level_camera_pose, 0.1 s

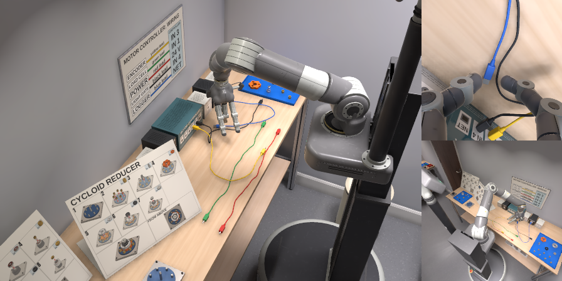R 31 1280 1554, 0 100 0, 32 0 -95, 24, tips 0 -25 176, 30 125 157, 0 22 178, -30 122 159. Camera 1346, -1 68 74, 100 1 0
R508820639500600500532500405024t500500500i500500500m500500500r500500500

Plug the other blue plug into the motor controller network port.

R508823638500600500533500406024t500500499i500500501r500503497
